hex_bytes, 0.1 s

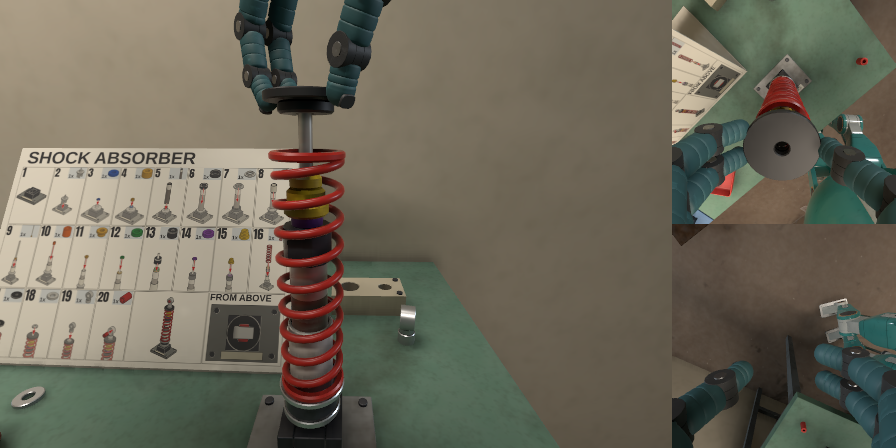R 363 -16 -160, 0 100 -1, -87 0 -49, 46, tips 0 -32 145, 12 31 146, -12 31 147. L -19 -27 228, -1 100 -1, 66 -1 -75, 50, tips 0 33 145, 12 -33 146, -12 -34 147. Base. Head 46 17. Camera 291, 0 29 96, 100 0 0

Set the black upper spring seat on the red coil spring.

800800800800800800A128008008008008008008008008008027FF82C800800800B8380081C80B8007F47FE8007EB7FF800800800800800
